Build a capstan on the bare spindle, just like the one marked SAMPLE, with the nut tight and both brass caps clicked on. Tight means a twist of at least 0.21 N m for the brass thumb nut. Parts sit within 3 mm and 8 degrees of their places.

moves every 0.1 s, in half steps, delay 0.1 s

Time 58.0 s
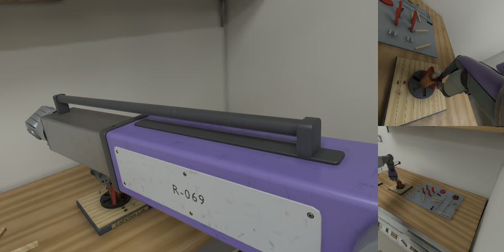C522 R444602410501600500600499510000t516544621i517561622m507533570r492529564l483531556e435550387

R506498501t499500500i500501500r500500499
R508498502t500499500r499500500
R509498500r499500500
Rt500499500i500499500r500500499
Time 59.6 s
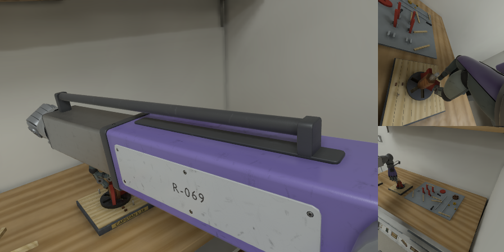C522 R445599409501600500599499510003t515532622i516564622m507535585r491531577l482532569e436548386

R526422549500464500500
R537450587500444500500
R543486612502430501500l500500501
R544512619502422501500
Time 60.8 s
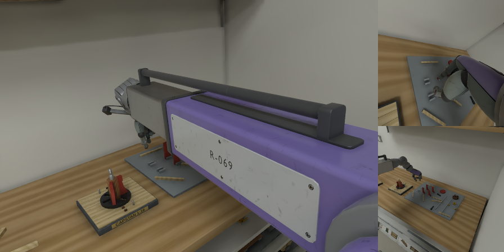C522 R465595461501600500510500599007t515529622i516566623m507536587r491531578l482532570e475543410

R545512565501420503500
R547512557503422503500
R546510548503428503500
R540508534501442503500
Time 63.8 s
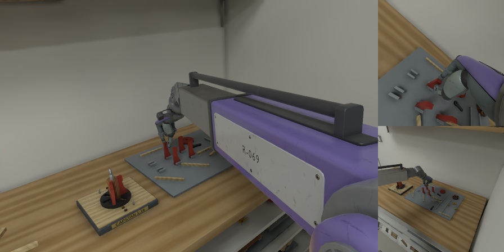C522 R478605477500600500438500578000t515534622i516561622m507536587r491531578l482532570e505552434

Rt500504500i500503501
Rt500504500i499503501
Rt500504500i500501500
Rt500504500i500498500
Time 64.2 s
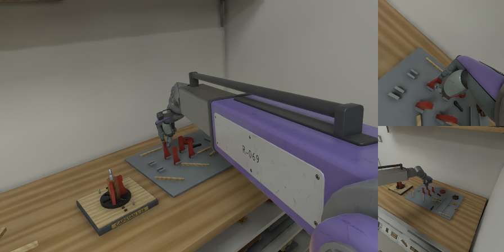C522 R478605477500600500438500578000t515539622i515565623m507536587r491531578l482532570e505552434

Rt499505500
Rt500505499i500499500
Ri500498500
Ri501496499
Ri501495499
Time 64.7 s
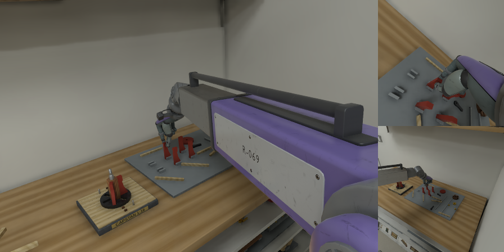C522 R478605477500600500438500578000t516540623i516563622m506537587r491531578l482532570e505552434

Rt500508497i501494499m500499499
Rt502521490i502482495m500498496r500499496l501500497
Rt504532481i505471488l502499496
R501496498t505534479i506469486m500498496r500499496
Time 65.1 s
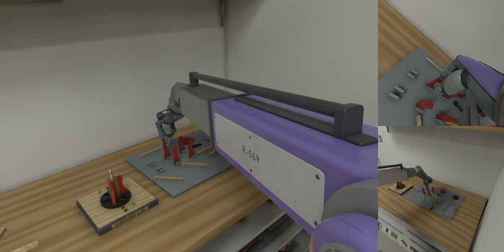C522 R478605477500600500438500578000t516541622i516560622m506537586r491531577l482532569e505552434

R501486498t505535479i506468485m500498496r500499496l502500496
R501474498m500498496r500499496l501499496
R501466498m500498496r500499496l501499496
R501466498m500498496r500499496l501499496
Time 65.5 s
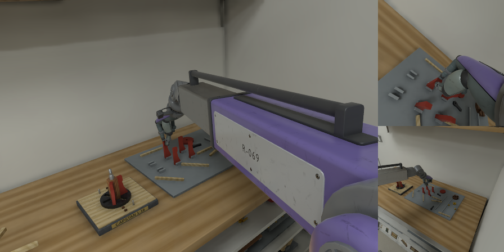C522 R478603477500600500438500578000t516542622i517559622m506537584r492530573l483531563e505550434

R503476499m500498496r500499496
Rm500498496r500499496l500500498
Rm501499496r500499496l500501498
R501498498m501499496r500500496
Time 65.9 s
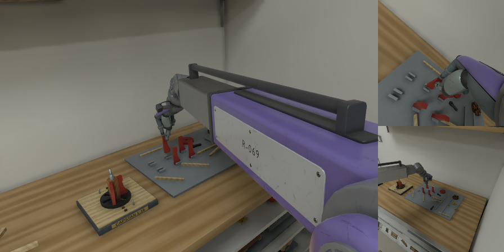C522 R478598477500600500438500578000t516542622i517559622m506536582r492528569l484530559e505546434

hold
R497496488499506502500m500499496l500500499
R493490472495514502500
R482482443489528504500m500499496r500501497
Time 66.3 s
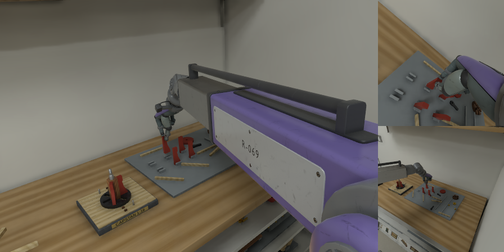C522 R478598476500600499440500580000t516542622i517559622m506536579r492528566l483531557e505546433

R473472410481544507500m500499496
R465466385477556511500
R465462376477560516500m500499496
R466464374478562519500
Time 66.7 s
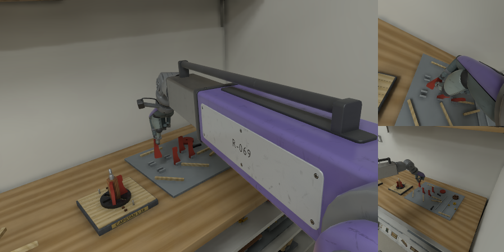C522 R472593458492599488467508594000t516542622i517559622m506535575r492529564l483531556e499542418

R466464372477564520500m501499497
R467464370479566521500
R469466367482566525500m500499497
R474492380486560525500
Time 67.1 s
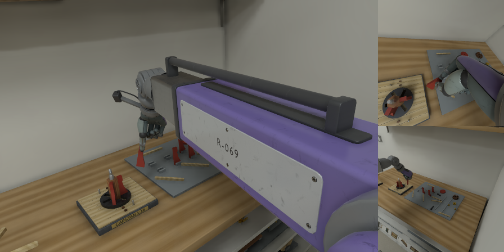C522 R464586433471594483508520598000t516542622i517559622m507534572r492529564l483531556e493535394

R480538400490550522500
R487568432492536516500
R492568459496522509500
R498544481
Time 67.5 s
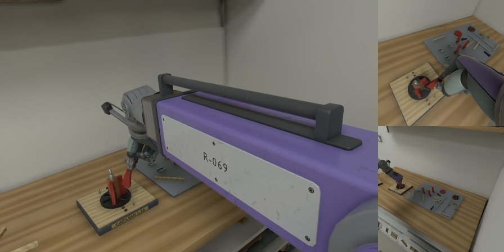C522 R460594415454588491535528590000t515542622i517559622m507533571r492529564l483531556e490540373

R501520494497502501500
hold
hold
hold
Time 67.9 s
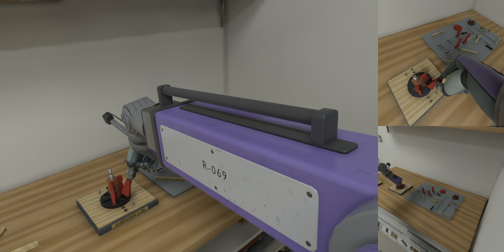C522 R459598414453588491537529588000t515542622i517559622m507533571r492529564l483531556e490545371

Rt507534479m500499499
hold
hold
R494504504498502499500
R486508507496506500500
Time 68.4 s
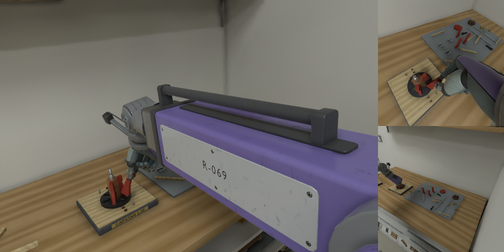C522 R459598414453588490536529588000t516542622i517559622m507533571r492529564l483531556e490545371

R487510505
R495510502
R502506501501500498500
R502502501505500498500
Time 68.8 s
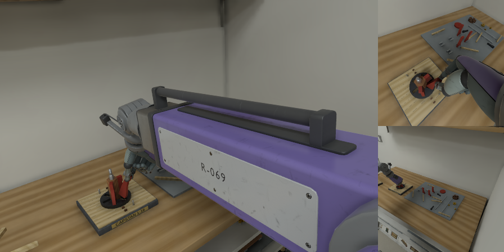C522 R457600415453588490539531587000t516542622i517559622m507533571r492529564l483531556e487546373

R496498494514498489500
R487498485521498479500
R480498482524498472500
R476498485521498468500
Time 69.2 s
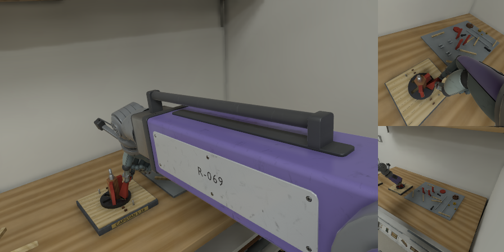C522 R456600414460591497540521589000t516542622i517559622m507533571r492529564l483531556e484547369

R475498493512496464500
R472500498501498461500
R473504505492500461500
R477508507488500464500
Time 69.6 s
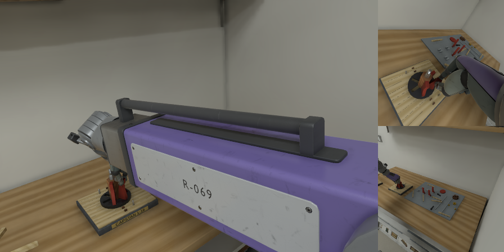C522 R452600412483598504541503591000t516542622i517559622m507533571r492529564l483531556e470548365

R486506507491500476500
R495502502496500489500
hold
hold
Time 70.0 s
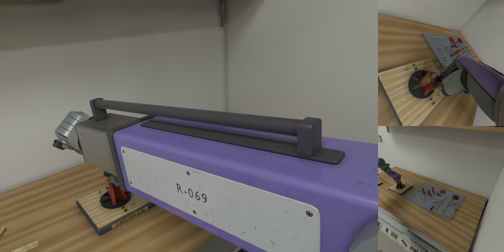C522 R449602413500600499542501591000t516542622i517559622m507533571r492529564l483531556e459549369

R502498501t505527486i504476491
Rt502510496i501491498r500500499
R503498503t500499500i501500500m500500501r500500499
Ri501500500m500500501r499500500
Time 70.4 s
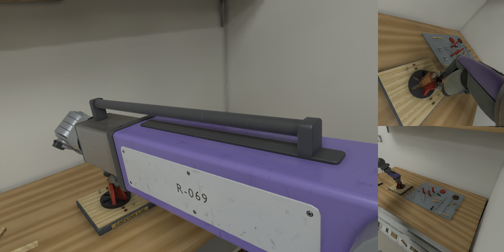C522 R449602413500600499541501591000t516542622i516560622m507533571r492529564l483531556e459549370

R504498502i500501500m500500499r499500500
Rt501500499m500500499r500500499
Rt500498499i499503500r501500500
Rt500493499i499506500m500500504r500500503l500500503
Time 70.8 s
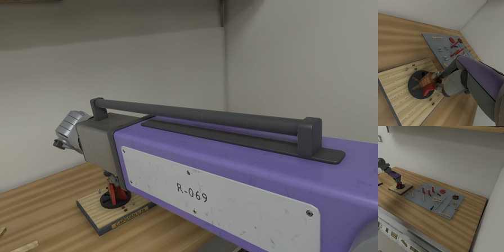C522 R449602414500600499541501591000t516539622i516562622m507533571r492529564l483531556e459549370

Rt500492500i499506501m500499507l500500508
Ri499502500m500501506r499501509l500500506
Ri500499500m500503511l500501509
Rt499499500i500497500r500501504
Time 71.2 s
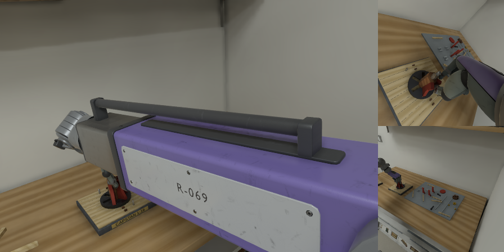C522 R449602414500600499541501591003t516532622i515567623m507532576r492529569l482530562e459549370

Rr500501503l500501505
R507486499i500498500m500502503r500501503
R514468498t500498500i500501500l500501502
R527464528499488497500r499501502l500501502
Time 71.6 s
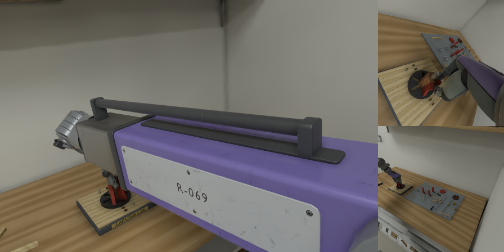C522 R450601414500600499541501591004t515531622i515565623m507536585r492530576l482531568e460548370

R540472571497470492500l500501502
R549486609495456487500
R554496622497450483500
R557502625500448485500
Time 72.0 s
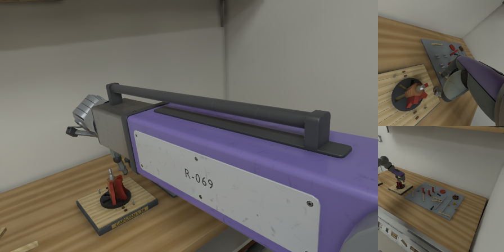C522 R456596425505600497526501597007t515529622i515566623m507537586r491532578l482532570e467544379

R559504624502448486500
R562506623503450484500
R566506623505450485500
R568506620505450485500
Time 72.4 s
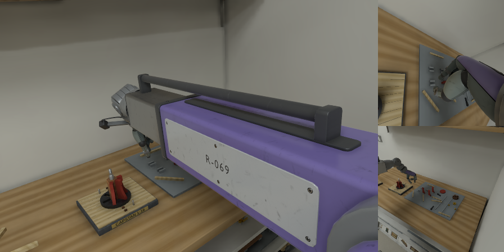C522 R468597450517599500491501600007t515529622i515566623m507537586r491532578l482532570e479545401

R572504617507450485500
R575506614509450486500
R574506607510452489500
R565506589509460491500
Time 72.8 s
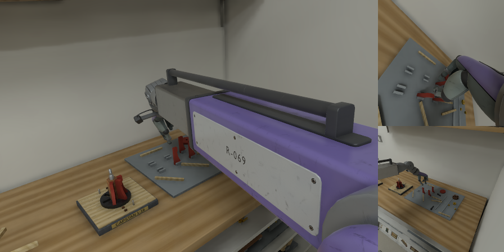C522 R481598473525596511458501591007t515529622i515566623m507537586r491532578l482532570e493546421

R546502563508472493500
R526500534504484495500
R511498514
R504498502502498501500
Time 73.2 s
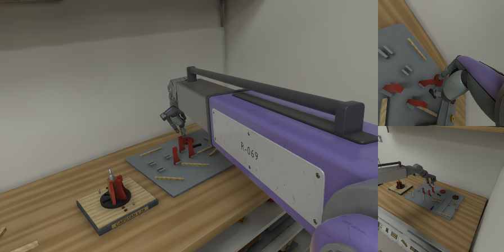C522 R491599488527594520440500580007t515529622i515566623m507537586r491532578l482532570e504548433

hold
hold
R503510499
R503522499
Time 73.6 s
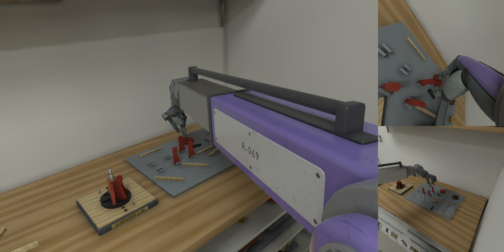C522 R491599488527594521439500579007t515529622i515566623m507537586r491532578l482532570e505548433

R503530499
R501526498
R501516498
hold
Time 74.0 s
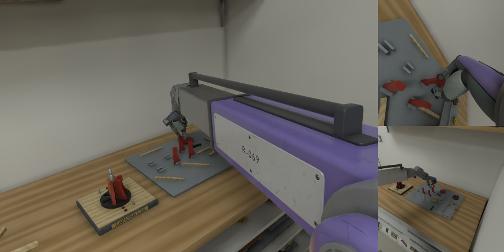C522 R492604488527594521439500579007t515529622i515566623m507537586r491532578l482532570e505553434

hold
Rt500502500i500498500
Rt500505500i501495499
Rt500505500
Rt500505500i500498500
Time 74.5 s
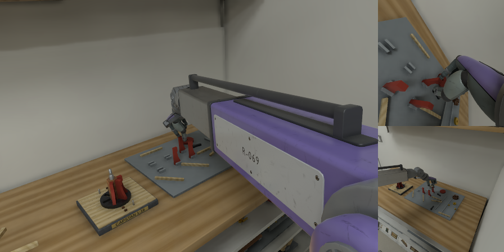C522 R491605488527594521439500579004t515531622i516564622m507537586r491532578l482532570e505554434

Rt500504500i499503501
Rt500504500i499502500
Rt500504500i500499500
Rt500504500i500499500
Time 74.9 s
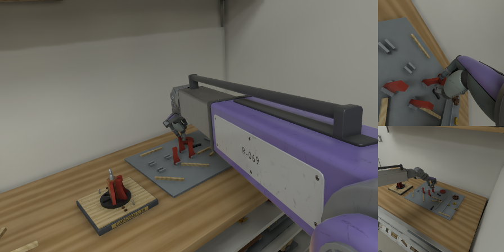C522 R491605488527594521439500579000t515537622i516563622m507537586r491532578l482532570e505554434

Rt500504500i500501500
Rt499504500i500498500
Rt500505499i501496499
Rt500504499
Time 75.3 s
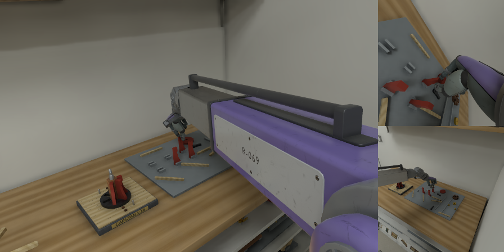C522 R491605488527594521439500579000t515540623i516563622m507537587r491532578l482532570e505554434

Rt501508497i501495499r500500499
Rt502520490i502482495m500498497r501499496l501499497
Rt504531482i505471488m500498496l502499496
Rt504532481i506468486m500498496r500499496
